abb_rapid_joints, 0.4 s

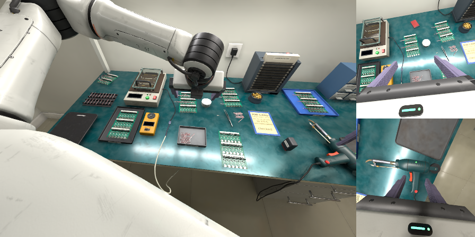R joints 96 36 -119 41 -72 74 -120, 616 -440 78, 4 -7 -100, -85 -53 0, 66. L joints 111 32 -107 117 -111 86 106, 511 154 201, 54 20 -82, 35 -94 0, 128. Torso joints 306. Base. Head 27 50. Camera 139 35 521, 57 29 -76, 45 -89 0
T_ROB_R: MoveAbsJ [95.6,36.2,-119.0,41.5,-71.7,74.5,-119.8], vmax, fine, tool0;
T_ROB_R: g_MoveTo 66.4;
T_ROB_L: MoveAbsJ [110.8,32.2,-106.6,117.1,-110.6,86.1,106.3], vmax, fine, tool0;
T_ROB_L: g_MoveTo 128.0;
Set_torso [306.3];
Set_base [0.0,0.0,0.0];
Set_head [27.0,49.9];

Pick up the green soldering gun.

T_ROB_R: MoveAbsJ [92.7,35.8,-118.4,39.8,-71.6,72.0,-121.2], vmax, fine, tool0;
Set_head [26.8,49.9];
